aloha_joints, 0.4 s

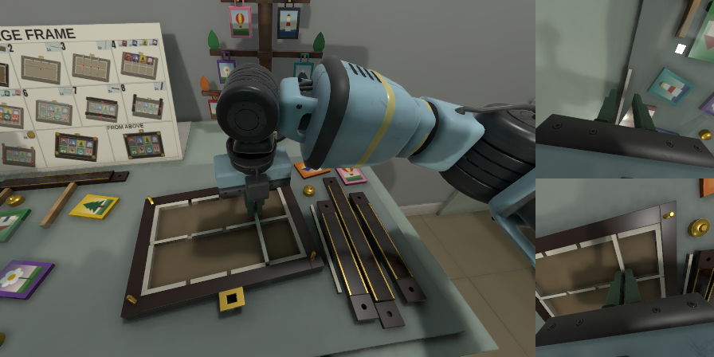R joints 127 16 -81 98 89 -98 75, 503 -13 52, 4 1 -100, 12 -99 -1, 5. L joints 143 92 -96 97 -89 99 6, 420 586 55, 0 -1 -100, 1 -100 1, 28. Torso joints 224. Base. Camera 250 -10 375, 71 -8 -70, -11 -99 0
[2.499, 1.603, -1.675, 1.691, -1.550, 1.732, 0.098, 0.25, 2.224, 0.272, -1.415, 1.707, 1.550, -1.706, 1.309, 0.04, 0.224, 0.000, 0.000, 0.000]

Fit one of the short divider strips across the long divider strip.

[2.499, 1.603, -1.675, 1.691, -1.551, 1.732, 0.098, 0.25, 2.215, 0.279, -1.420, 1.721, 1.539, -1.699, 1.310, 0.00, 0.224, 0.000, 0.000, 0.000]
